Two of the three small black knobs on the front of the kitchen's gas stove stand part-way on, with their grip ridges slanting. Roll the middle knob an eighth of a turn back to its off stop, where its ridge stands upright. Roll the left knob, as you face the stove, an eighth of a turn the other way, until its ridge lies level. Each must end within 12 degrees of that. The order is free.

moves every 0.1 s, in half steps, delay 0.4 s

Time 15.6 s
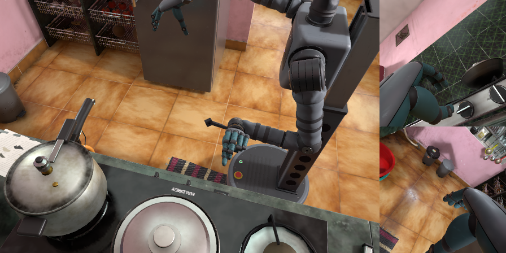C552 R487641473500600500403500526096t515488623i521606624m504606625r487607622l472604602e550619514 L533680364474510404497599512035t515478625i523428626m506428625r490460566l479461559e607695388

hold
hold
hold
hold
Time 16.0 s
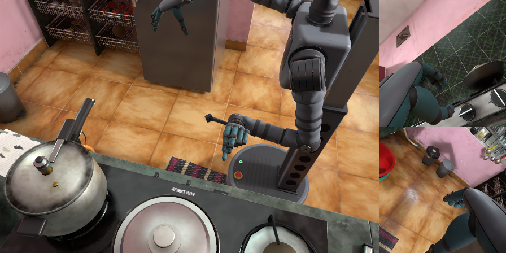C552 R487641473500600500403500526096t515488623i521606624m504606625r487607622l472604602e550619514 L533679367474510404497599511036t515479625i523428626m506427625r490460566l479461559e607695390

hold
hold
hold
hold
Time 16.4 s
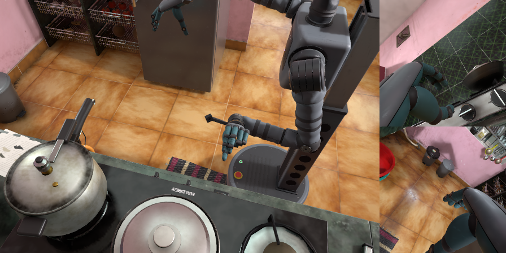C552 R487641473500600500403500526096t515488623i521606624m504606625r487607622l472604602e550619514 L533679367474510404497599511036t515479625i523428626m506427625r490460566l479461559e607695390

hold
hold
hold
hold
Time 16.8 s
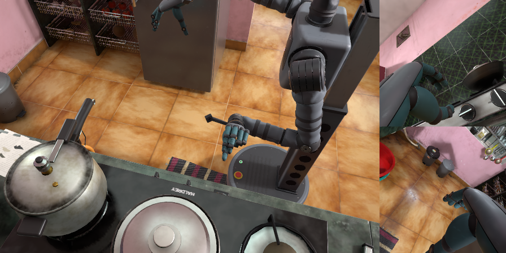C552 R487641473500600500403500526096t515488623i521606624m504606625r487607622l472604602e550619514 L533679367474510404497599511036t515479625i523428626m506427625r490460566l479461559e607695390

done
